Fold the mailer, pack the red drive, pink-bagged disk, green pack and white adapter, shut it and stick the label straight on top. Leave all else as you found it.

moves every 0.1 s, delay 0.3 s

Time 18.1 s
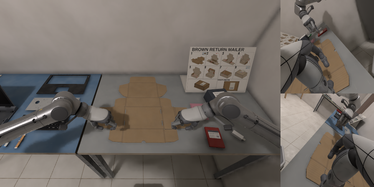C547 R550644325483599500401483501028t515519622i517580623m507547580r489543571e639600261 L461644325518598500402518501021t515480622i523433624m506453580r489457571e362595272 E500547

Rt500501500i499500500m500501500r500499500 Li499509494
Rt500497500i499507502m500500501r500500501 Li499509493
Rt499493501 Li499509493
Rm500500501 Li499508492
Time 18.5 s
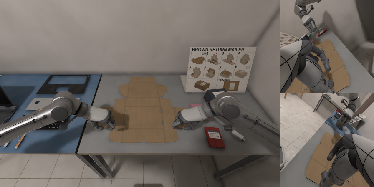C547 R550644325483599500401483501013t516529621i518570621m507547578r489543570e639600261 L461644325518598500402518501014t515479622i523446616m506453580r489457571e362595272 E500547

Ri501499501 Li498507492
Ri504495502 Li499507492
Ri504489496 Li499506492
Ri504489496 Li500506491
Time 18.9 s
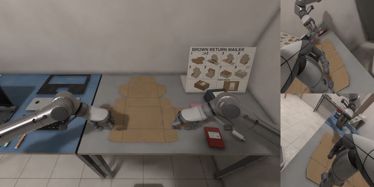C547 R550644325483599500401483501024t515523622i517579624m506547580r489543571e639600261 L461644325518598500402518501008t515479622i522456606m506453580r489457571e362595272 E500547

Ri503489495 Li499505491
Ri502490495 Li499505491
Ri501490494 Li500503493
Ri500491494 Li500501494
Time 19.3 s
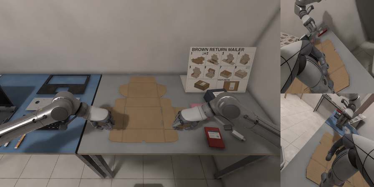C547 R550644325483599500401483501018t515523622i522566620m506547580r489543571e639600261 L461644325518598500402518501004t515479622i521464595m506453580r489457571e362595272 E500547

Ri500491493 Li500500496
Ri499492493 Li500499496
Ri499492493 Li500499497
Ri498493492 Li500499497
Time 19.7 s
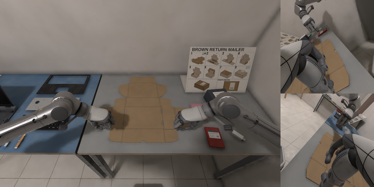C547 R550644325483599500401483501012t515522622i524554612m506547580r489543571e639600261 L461644325518598500402518501003t515479622i520467587m506453580r489457571e362595272 E500547

Ri499493492 Li500498497
Ri499494492 Li500498497
R498514500i499494492 L502514500i501498497
R494536501i500495491 L505536501i501498497
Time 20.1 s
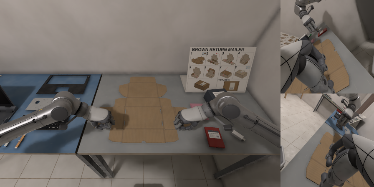C547 R550644325483599500401483501007t515522622i522544602m506547580r489543571e639600261 L461644325518598500402518501004t515479622i520465583m506453580r489457571e362595272 E500547

R493542501i500495491 L505543501i500498497
R495533501i500496491 L503534501i500498497
R497523499501501500500i499497492 L502522499i500498497
R499515499i500499494 L501514499i500498497
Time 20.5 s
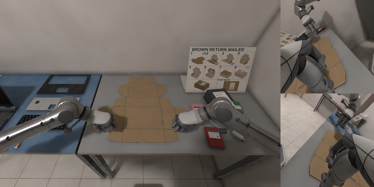C547 R548656325483598500402483501004t515523622i521537591m506547580r489543571e635607260 L463656326518598499402518501005t515479622i521463578m506453580r489457571e366602271 E500547

R500508499i500501495 L500508499i500498497
R500502499500500500500 Li501498497
Ri500502497 Li501498497
Ri500502497 L500501499i501498497
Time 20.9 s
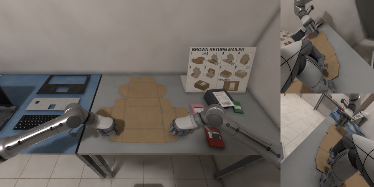C547 R547663326482598501402482501002t515523622i521535582m506547580r489543571e633610259 L463663327518598500402518501006t515479622i521460575m506453580r489457571e368605270 E500547

Ri500502497 Li500498497
Ri500502497 Li500498498
Ri501502497 L500499499i500498498
R497500499i501502497 L503499499i500498499
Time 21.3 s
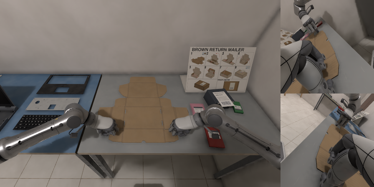C547 R547663326483598500402483501004t515523621i521538578m506547580r489543571e633610259 L463663327517598500402517501007t515478621i522457570m506453580r489457571e368605270 E500547

R493500499i501502497 L507499499
R491500499i500502497 L509499499
R492500499i500502497 L508500499
R490500499i500502498 L501500499
R484499499i500503498 L492500499
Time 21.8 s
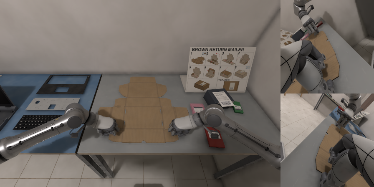C547 R545663326483599500402483501006t515522621i522540574m506547580r489543571e632611260 L465663327517598500402517501010t515480622i522455569m506453580r489457571e369606271 E500547

R483498499i500503498 L491499499
R488496499i500502498 L496496499
R493493499 L501492499
R496488498 L504488498
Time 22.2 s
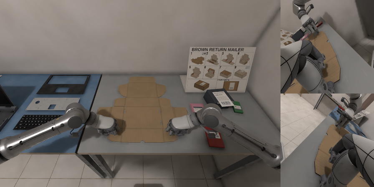C547 R541663326483599500401483501011t514519623i522544570m506547580r489543571e630613262 L463663327517599500401517501012t514482623i522455569m506453580r489457571e367605270 E500547

R495484498 L507484498
R492482498 L509481498
R488481499 L512480499
R484481499 L515481499
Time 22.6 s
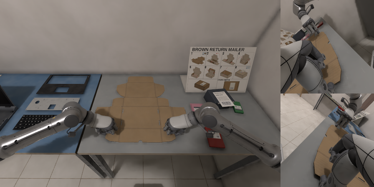C547 R540659325483599501401483502012t514518624i522545569m506547580r489543571e631612263 L463659326517599500401517501014t514484624i522455569m506453580r489457571e366603270 E500547

R481483499 L519484499
R478487499 L522487499
R482493499 L518493498
L510500498
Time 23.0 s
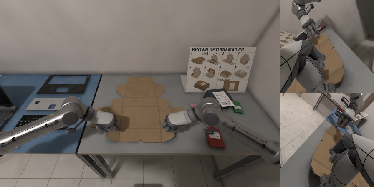C547 R536651326484599501401484502012t514518624i522545569m506547580r489543571e629611267 L467651327517599500401517501014t514484624i522455569m506453580r489457571e367602275 E500547

hold
hold
R499505498 L501505498
R506508498e501504492 L494508498
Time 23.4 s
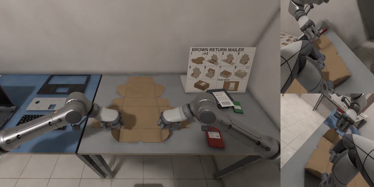C547 R531647326484599501401484501007t515523620i522545569m506547580r489543571e628611270 L472647327516599500401516501010t515480621i522455569m506453580r489457571e369603277 E500547

R513512498 L487512498
R515516498 L485516498
R515517498 L485518498
R513517498 L487517498
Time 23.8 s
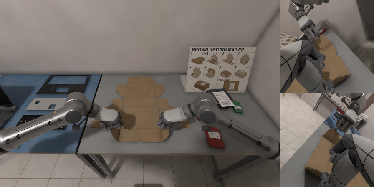C547 R533648326483599501401483501007t515523620i522545569m506547580r489543571e629611268 L469648327517599500401517501009t515479621i522455569m506453580r489457571e367602276 E500547

R512515498 L489515498
R509518498 L491518498
R505520499 L494522498
R496514499 L504515499
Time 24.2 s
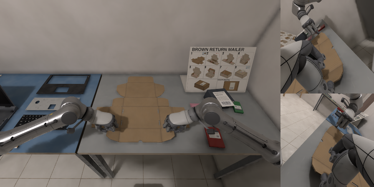C547 R539655325483598500402483501009t515521622i522545569m506547580r489543571e631611263 L463655326518598500402518501011t515481622i522455569m506453580r489457571e365601271 E500547

R487504499 L513504499
R486493499 L514492500
R488484499 L512484499
R487480499 L514481499
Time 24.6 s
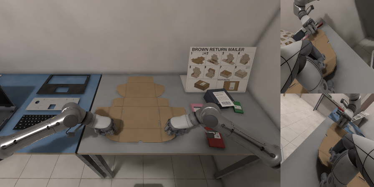C547 R540662325482598500402482501008t515522622i522545569m506547580r489543571e629613262 L463662326518598500402518501010t515480622i522455569m506453580r489457571e367605270 E500547

R483481499 L518482499
R479486499 L521485499
R476490500 L523490499
R476495499500500501500 L524495498500500499500
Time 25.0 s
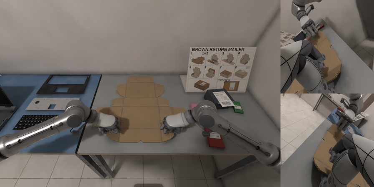C547 R533655325483598500402483501008t515522622i522545569m506547580r489543571e627614266 L469656326518598500402518501010t515480622i522455569m506453580r489457571e369605274 E500547

R477499498500500503500 L524499497500500498500
R479503497500500505500 L521503496500500495500
R482507496501500506500 L517507496500500493500
R486509496501500507500 L514509496501500493500
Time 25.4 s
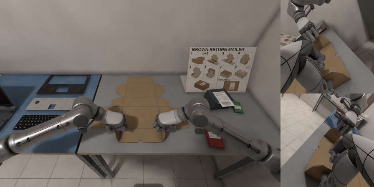C547 R523652325482598500402482501008t515522622i522545569m506547580r489543571e621617271 L479652326519598499402519501010t515480622i522455569m506453580r489457571e375609278 E500547

R490510496500500508500e492512489 L511510497501500493500
R493510498500500507500 L507510498500500493500
R495510499500500506500 L504510499500499494500
R498509499 L503509499500499496500
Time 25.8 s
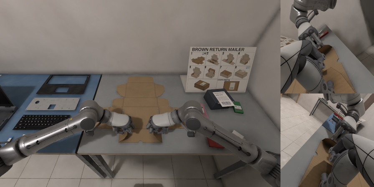C547 R516655325473596501404473501008t515522622i522545569m506547580r489543571e617623268 L487655325527596500404527501010t515480622i522455569m506453580r489457571e379615276 E500547

R499507499 L502508498
R499504499
L500501499
R500500499
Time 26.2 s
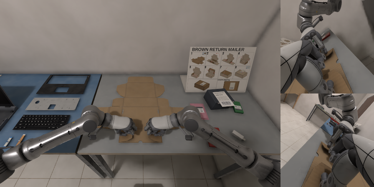C547 R513659324466594500406466501007t515523622i522545569m506547580r489543571e616625266 L489659325534594499406534500010t515480622i522455569m506453580r489457571e380617274 E500547

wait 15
R500499499 L500499499
R502492499501500498500 L498492499500501503500
R506484500501500495500 L495484500501501506500
R512480501500500491500 L488481501501500509500e495489509
R518482502499500489500 L482482502500500510500
